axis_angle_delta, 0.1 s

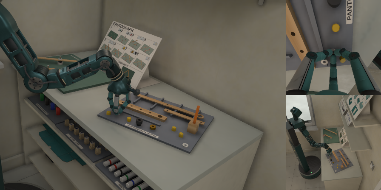R 263 -437 806, 0 -1 -100, -60 80 0, 7, tips 0 -12 152, 10 6 152, -10 6 152. Base. Camera -748 -718 1393, 89 16 -43, 23 -97 12

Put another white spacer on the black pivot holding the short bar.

position: 0.4 0.5 1.4; rotation: 0.03 0.01 1.00 0.7; gripper: 0.0; thumb: 0.0 0.4 -0.1; index: -0.4 -0.2 -0.2; middle: 0.5 -0.3 -0.3
base: 0.0 0.0 0.0
